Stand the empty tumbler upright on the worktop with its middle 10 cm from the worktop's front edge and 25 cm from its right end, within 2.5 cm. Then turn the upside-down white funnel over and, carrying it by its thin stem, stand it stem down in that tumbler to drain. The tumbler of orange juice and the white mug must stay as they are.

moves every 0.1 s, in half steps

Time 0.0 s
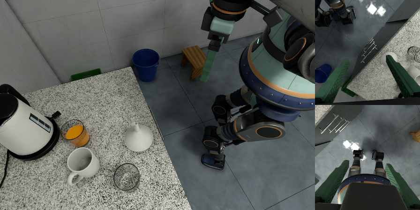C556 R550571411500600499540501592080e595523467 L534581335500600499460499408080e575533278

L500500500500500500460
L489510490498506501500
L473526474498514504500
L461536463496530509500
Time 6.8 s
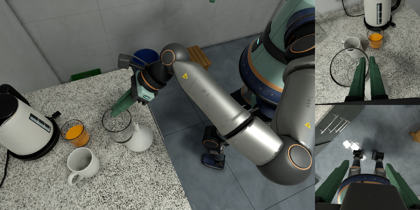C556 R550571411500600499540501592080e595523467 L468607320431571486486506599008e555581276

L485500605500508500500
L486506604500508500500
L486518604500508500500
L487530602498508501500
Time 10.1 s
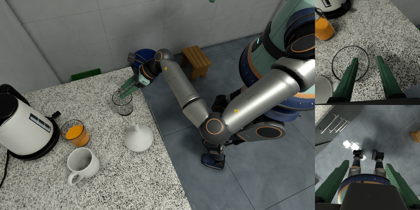C556 R550571411500600499540501592080e595523467 L464643363429570493496506600040e541608305

L561454472497496514500
L559468459497494523500
L548484452497492530500
L536498452496492533500
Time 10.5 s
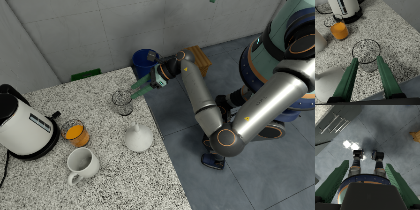C556 R550571411500600499540501592080e595523467 L477634355419558489491507599040e547606294

L531504451496494533500
L531504451496494533500
L533504450497492534500
L533504450497492534500
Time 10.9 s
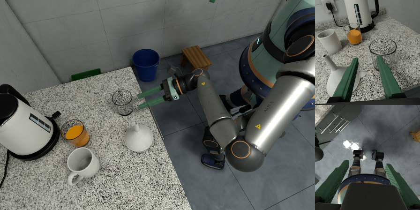C556 R550571411500600499540501592080e595523467 L484635344408536483485506599040e555604285

L533504450497494534500
L533506450497494534500
L534508451496496533500
L534510451499496529500
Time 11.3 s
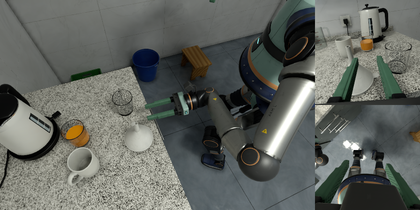C556 R550571411500600499540501592080e595523467 L492636333403512480480503598040e561604280

L534516451500496523500
L531520455498498515500
L524520467
L515514479
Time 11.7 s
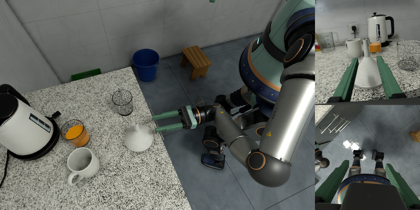C556 R550571411500600499540501592080e595523467 L498640324402500478478501598040e565603277

L507506489
L501502497
hold
hold
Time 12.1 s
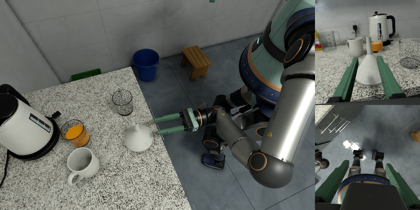C556 R550571411500600499540501592080e595523467 L499641323402500478478501598040e565602277

hold
L476498496
L453496491
L437496489
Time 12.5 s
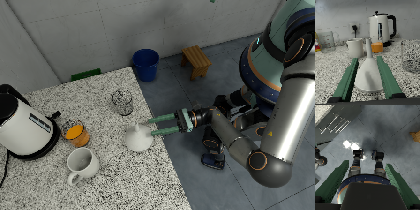C556 R550571411500600499540501592080e595523467 L494641322402500478478501598040e565601277

L435498490
L443500490
L457500491
L468500494
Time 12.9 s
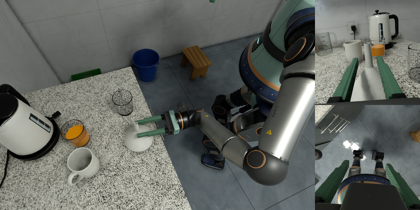C556 R550571411500600499540501592080e595523467 L482641320402500478478501598040e562601278

L477500497
L487500498
hold
hold
hold
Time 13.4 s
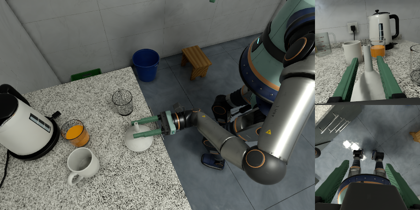C556 R550571411500600499540501592080e595523467 L479641319402500478478501598040e562601279

L501500502500500500496
hold
L500500500500500500496
hold
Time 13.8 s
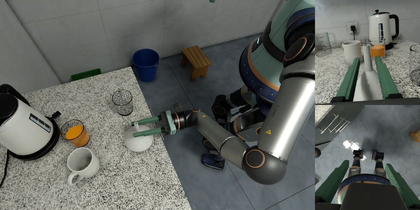C556 R550571411500600499540501592080e595523467 L479641320402500478478501598033e562601279

L500500500500500500496
hold
L500500500500500500496
hold
